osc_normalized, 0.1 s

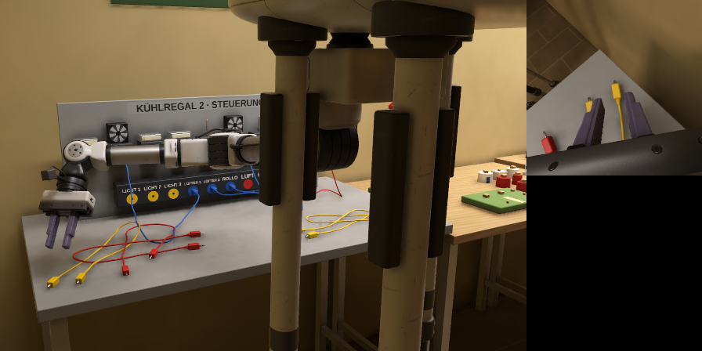R 622 455 85, -56 35 -75, 53 85 0, 28. Base. Camera -566 554 508, 86 -45 -24, -46 -89 0

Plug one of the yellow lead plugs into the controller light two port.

[0.003, 0.004, -0.007, 0.000, 0.000, 0.000, 0.49, 0.000, 0.000, 0.000]
